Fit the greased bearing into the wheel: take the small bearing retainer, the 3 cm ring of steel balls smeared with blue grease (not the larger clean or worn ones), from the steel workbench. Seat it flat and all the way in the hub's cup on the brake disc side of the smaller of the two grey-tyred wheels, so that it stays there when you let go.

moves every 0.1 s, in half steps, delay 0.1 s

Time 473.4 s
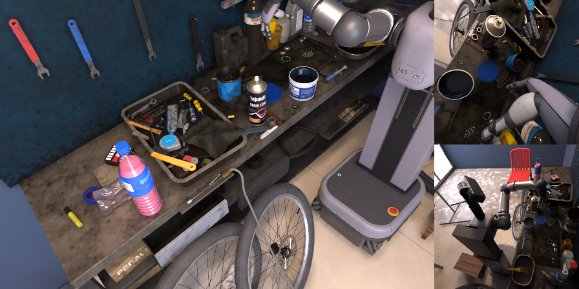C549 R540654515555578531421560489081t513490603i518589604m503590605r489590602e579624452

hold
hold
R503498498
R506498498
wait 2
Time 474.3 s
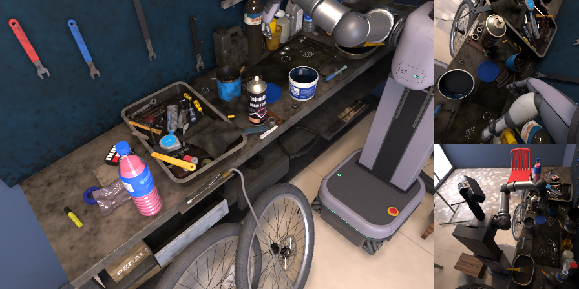C549 R541654515555578531421560489081t513490603i518589604m503590605r489590602e579624452

R448498486492506510500
R414498477485510514500
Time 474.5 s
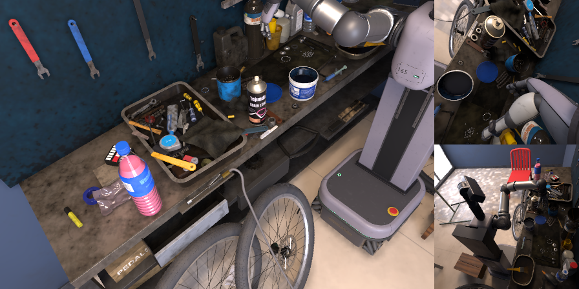C549 R539654515554579530420559489081t513490603i518589604m503590605r489590602e579624452

R392498472483514518500
R378500469481516519500
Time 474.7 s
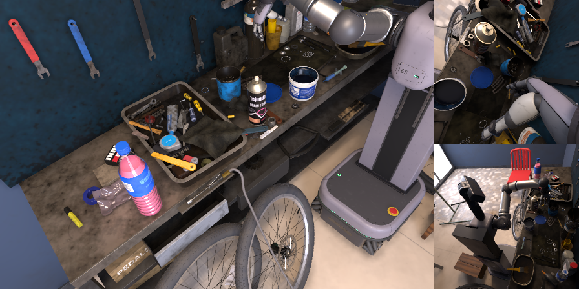C549 R529654512551583523416554489081t513490603i518589604m503590605r489590602e575623456

R374500467481516522500
R371500466479516523500
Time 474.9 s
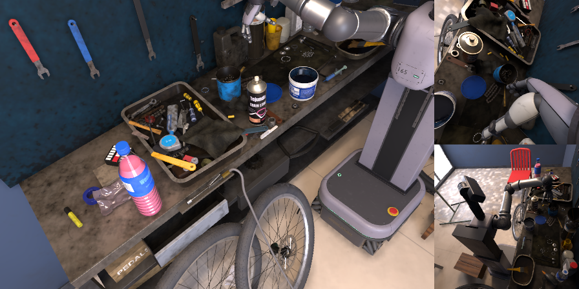C549 R521654510548586518414550490081t513490603i518589604m503590605r489590602e573623458

R371500466479516523500
R372500468479516523500
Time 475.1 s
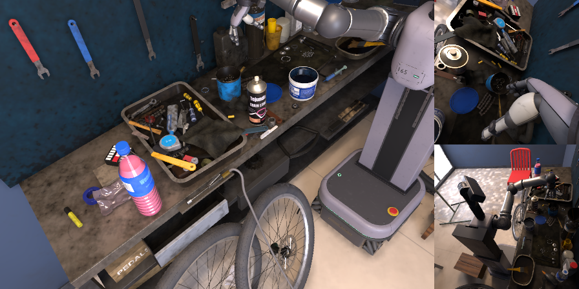C549 R507654506542590509410543492081t513490603i518589604m503590605r489590602e567623465

R375500468481516522500
R392500472482514521500
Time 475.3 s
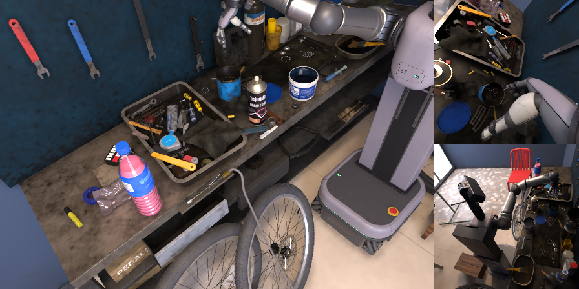C549 R499655504538592504408539493081t513490603i518589604m503590605r489590602e565623468

R414498477485512517500
R444498483
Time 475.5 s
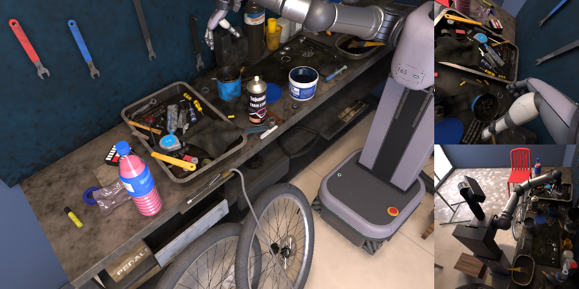C549 R489655502534594498406533495081t513490603i518589604m503590605r489590602e562624474

R470498491495504508500
R488498496
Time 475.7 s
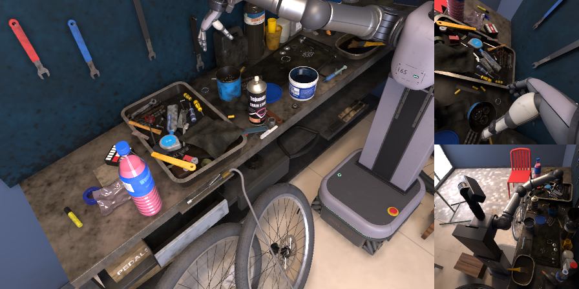C549 R484655500531595495405531496081t513490603i518589604m503590605r489590602e560624479

hold
hold
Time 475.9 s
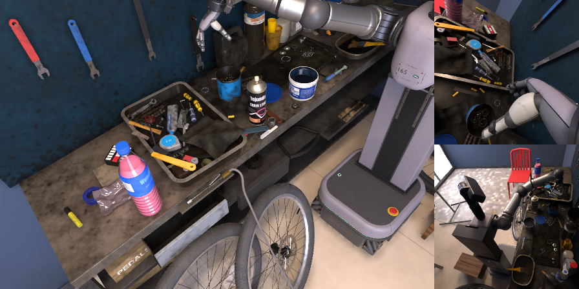C549 R483655500530595494405530497081t513490603i518589604m503590605r489590602e559624480

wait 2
Ri499500500m500494500r500499500
Ri497500500m500472495r500483501
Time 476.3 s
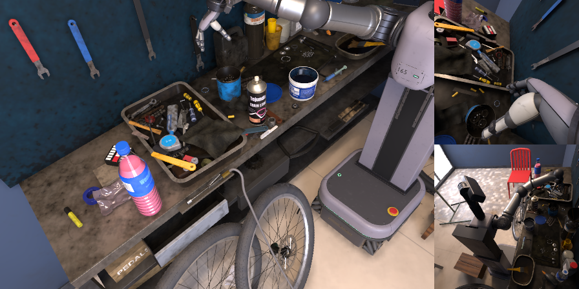C549 R483655500530595494404529497081t513490603i518589604m503589605r489590602e559625480

Ri496500500m501453477r501456489
Ri496500500m502456463r502447464
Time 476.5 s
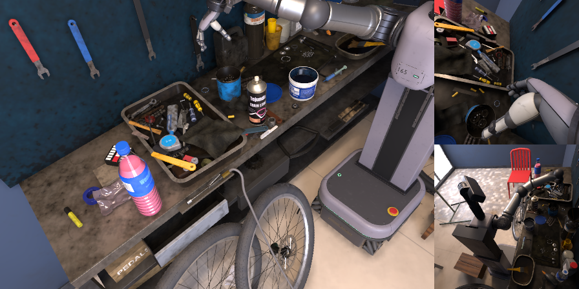C549 R483655500529595494404529497073t513490603i515589604m503562600r490571603e559625480

Rm502474466r502463455
Rr501486465
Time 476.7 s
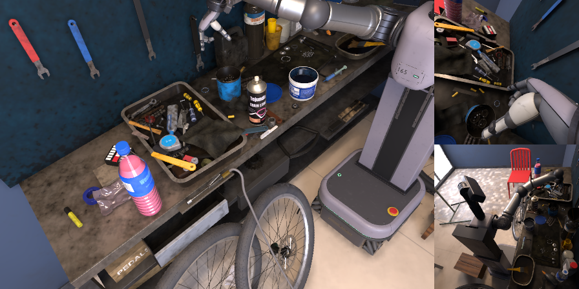C549 R483655500529595494404529497061t513490603i513588604m505538572r491535572e559625480

Rm500498493
Rm500500495r500500495
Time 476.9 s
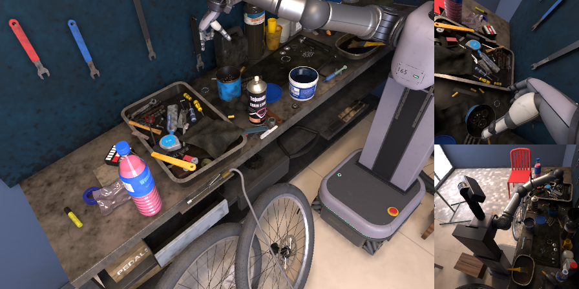C549 R483655500529595494404529497060t513489603i513588604m505537567r491534559e559625480

R501500502498502501500t500504501i500496501r500500498
R493516514496504505500t500509500i500490497
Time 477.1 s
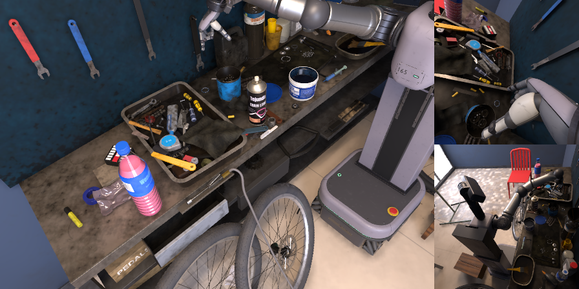C549 R483655500529595494404529497059t513490603i513586605m505537563r491534556e559625480

R481536529495508510500t500511496i500488492
R466560548493512514500t500513489i500490489
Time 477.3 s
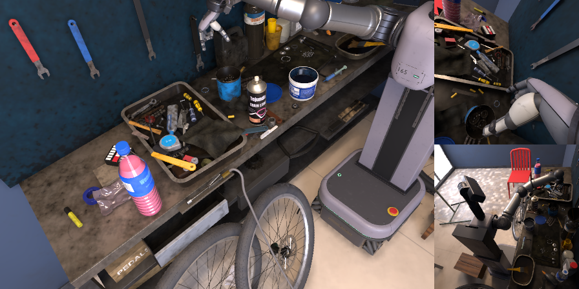C549 R482657502527596492404527498046t513498604i513576603m505537563r491534556e559625480

R455578560491516520500t500512487i500491488
R449588568490520521500t500510490i500497494
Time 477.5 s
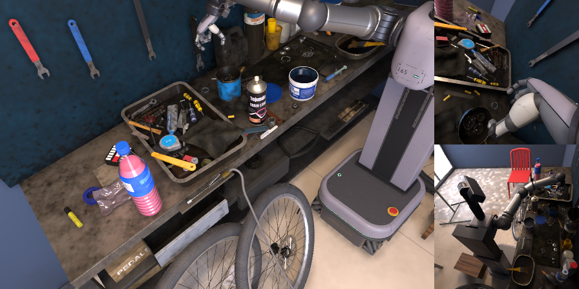C549 R479662505524597490403524500038t513504598i513573597m505537563r491534556e558627481

R447592572491520523500t500505495i500497496
R447592572491520523500t500502499i500501500
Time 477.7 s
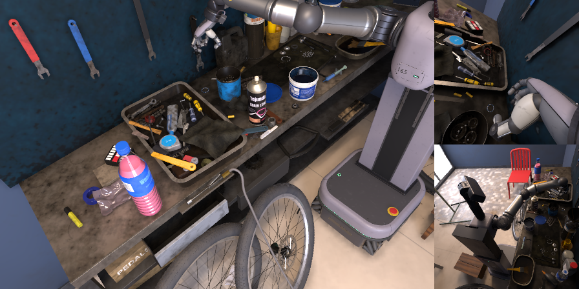C549 R473672512515598484402517507030t513511591i513569592m505537563r491534556e555632486

R449594568491520523500t500505499i501493498m500500499r500500499
R458602558490518521500t500501500i500498500
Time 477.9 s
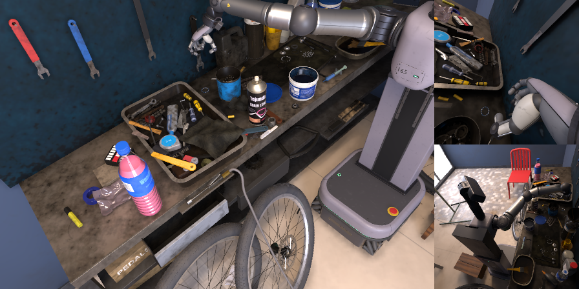C549 R469678517510598482401512510029t513511591i513569592m505537563r491534556e554634488

R470612543491516520500t500507499i500494498
R483620525494514516500t500499500i500501500
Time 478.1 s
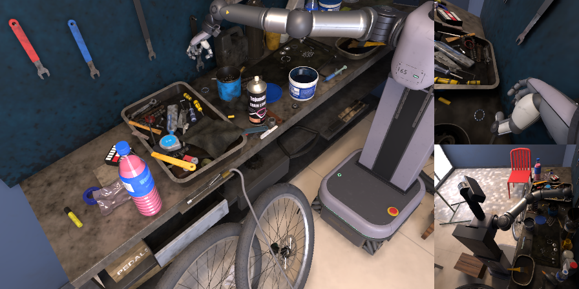C549 R465686521503598479401507515025t513513591i513565591m505537562r491534555e552639493

R494622513494512513500m500500501
R500608504497510509500
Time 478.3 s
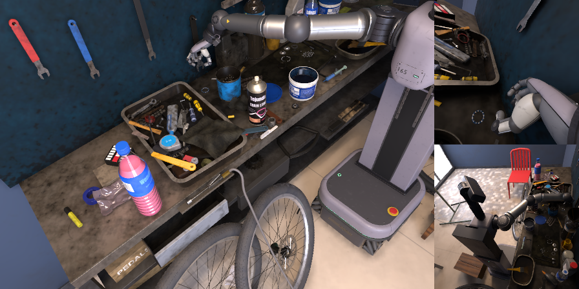C549 R463699523497597476402502520024t513514591i513565591m505537562r491534555e551646494

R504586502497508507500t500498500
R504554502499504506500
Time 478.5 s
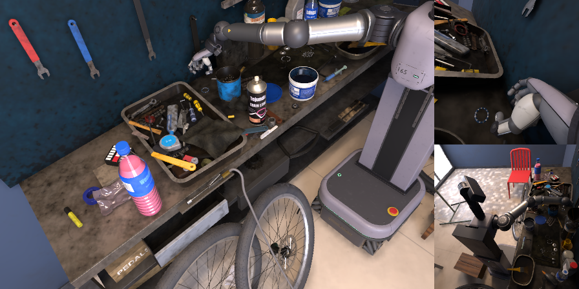C549 R463708524495597475402500522026t513513591i513566591m505537563r491534555e551650494

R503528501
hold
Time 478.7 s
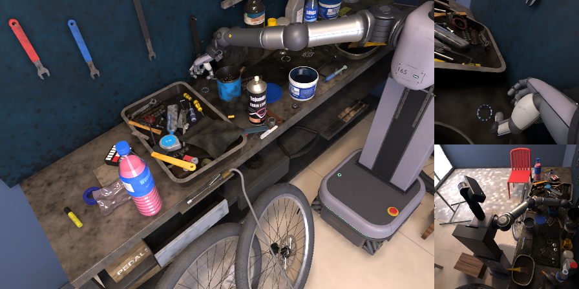C549 R463711524493597475403499523026t513512591i513566591m505537563r491534555e551651494

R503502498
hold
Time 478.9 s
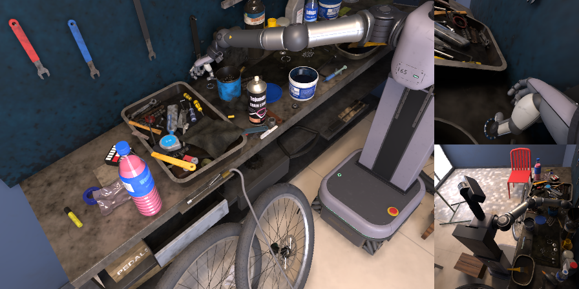C549 R463712524493597475403499523027t513512591i513566591m505537563r491534555e551652494

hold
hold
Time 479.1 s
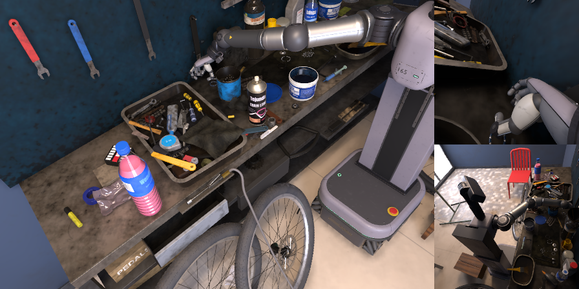C549 R463712524493597475403499523027t513512591i513566591m505537563r491534555e551652494

R508502502498504501500
R516508506494508502500
R525514510492512503500
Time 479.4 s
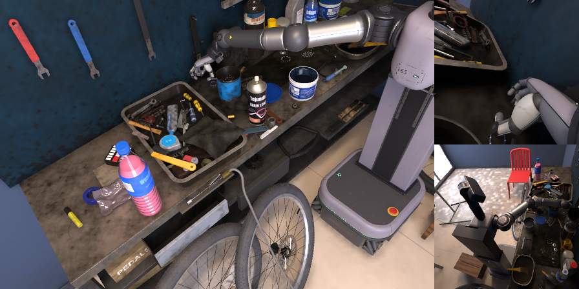C549 R463712524493597475403499523027t513512591i513566591m505537563r491534555e551652494

R530518514489516502500e502500485
R534520516489516502500e504504481
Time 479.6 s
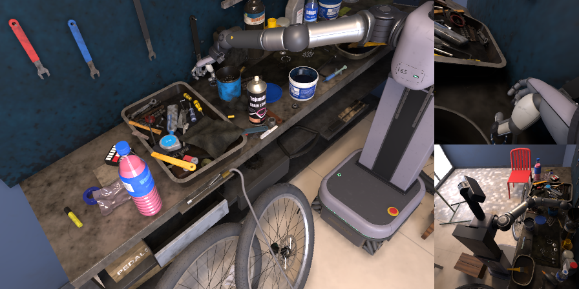C549 R465713525491596473404499526027t513512591i513566591m505537563r491534555e551652493

R537522517489518502500e500502486
R536526512489516502500e501500487
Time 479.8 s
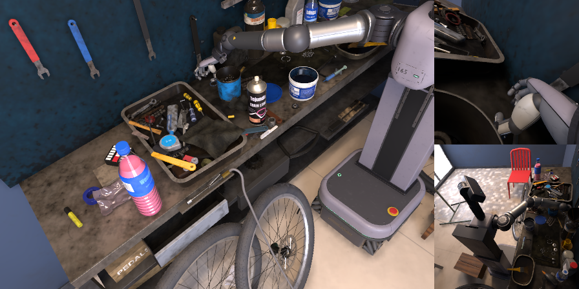C549 R468715526489595470405499532027t513512591i513566591m505537563r491534555e552652490

R533526510491514504500e502500489
R523524507492510503500
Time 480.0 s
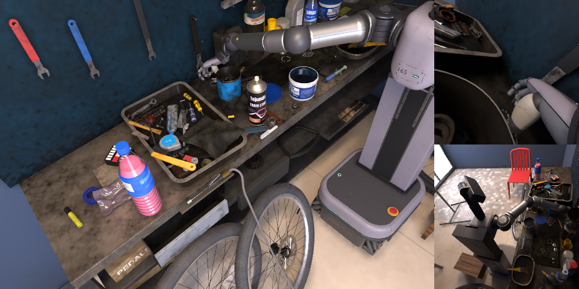C549 R470717527487594468407499536027t513512591i513566591m505537563r491534555e552652490

R514520503
R506516501
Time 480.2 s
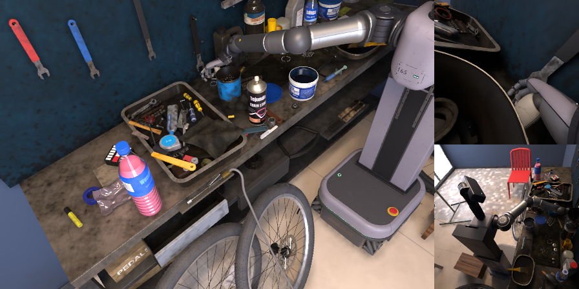C549 R473720528485593466408499539027t513512591i513566591m505537563r491534555e552652489

R503512501
R503508501
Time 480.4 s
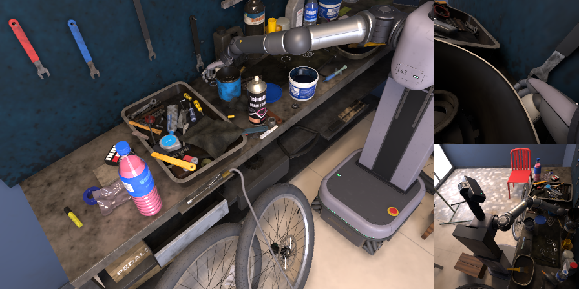C549 R473721528485593465408500540027t513512591i513566591m505537563r491534555e552652489

R503504501
hold
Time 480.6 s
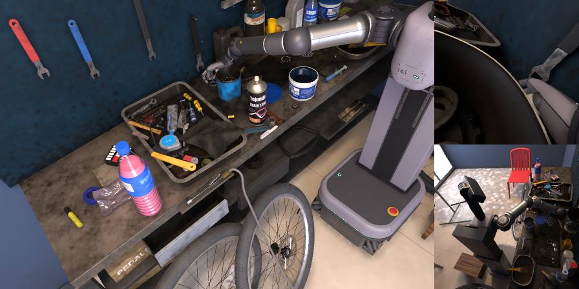C549 R473722528485593465408500540027t513512591i513566591m505537563r491534555e552653489

R502502499r500500501
hold
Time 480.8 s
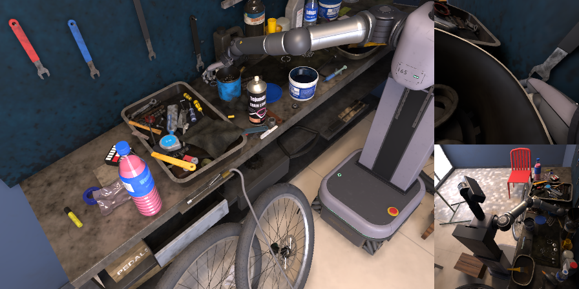C549 R473722528485593466408500540026t514513591i513566591m505537563r491534556e552653489

hold
R502500499506500498500t499499500r501500500
R501498497513498494500
R501498497516498492500
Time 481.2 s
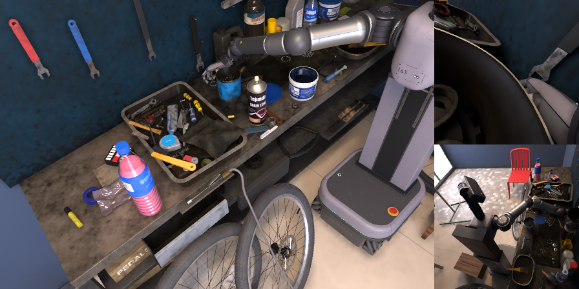C549 R473722528485593466408500540026t514512590i513566591m505537563r491534556e552653489

R501498497516496492500
R501500497511498495500r499500500
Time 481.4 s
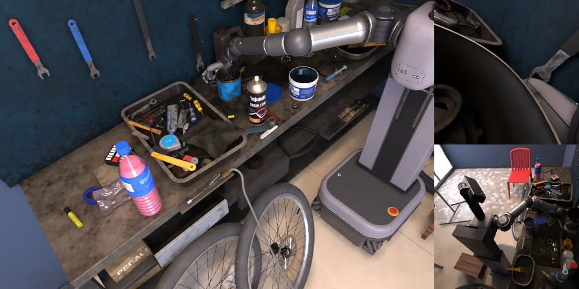C549 R473722528487595470408500539026t513512590i513566591m505537563r492534556e552653488

R502500499
hold
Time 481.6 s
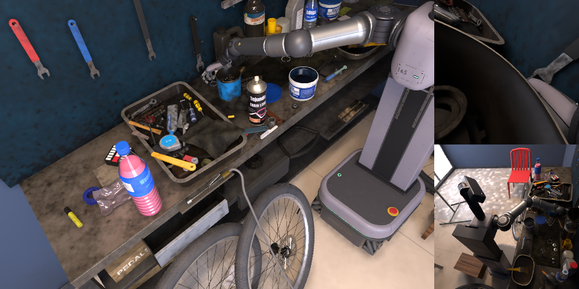C549 R473722528489596474408500538027t513512590i513566591m505537563r492534556e552654487

Rt499499500
hold
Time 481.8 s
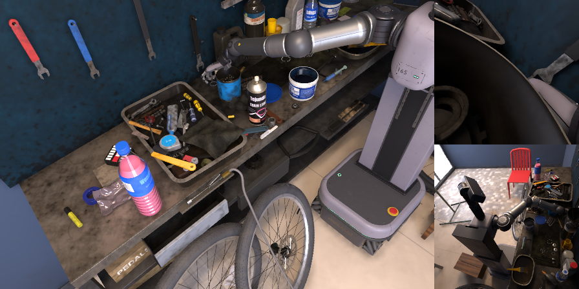C549 R473722528490596475408500538027t513512590i513566591m505537563r491534556e552654487

hold
Rt500504500i500495500
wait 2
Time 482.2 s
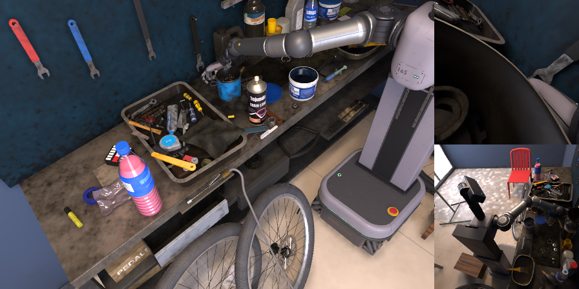C549 R473722528490596475408500538025t513513590i513564591m505537563r491534556e552654487

Rt500503500i500495500
Ri500495500
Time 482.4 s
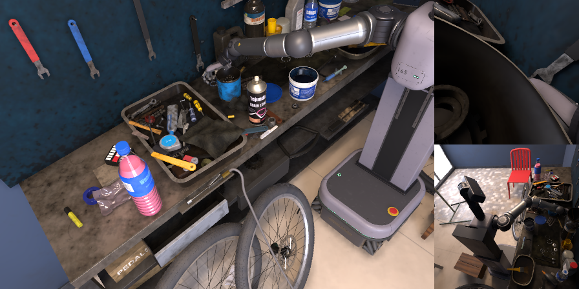C549 R473722528490596475408500538022t513515590i514562591m505537563r491534556e552654487

hold
Rt500503500i500498500
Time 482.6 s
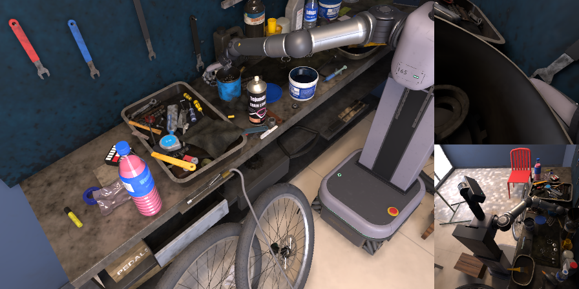C549 R473722528490596475408500538019t513516590i514558591m505537563r491534556e552654487

Rt500502500i500497499m500500499r500500499
Rm500500498r500500498
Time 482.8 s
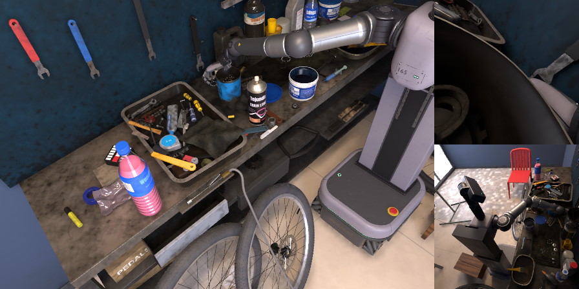C549 R473722528490596475408500538018t513517590i514558591m505537563r491534556e552654487

R502500499t500504499i501495498m500500497r500500497
Ri501494498
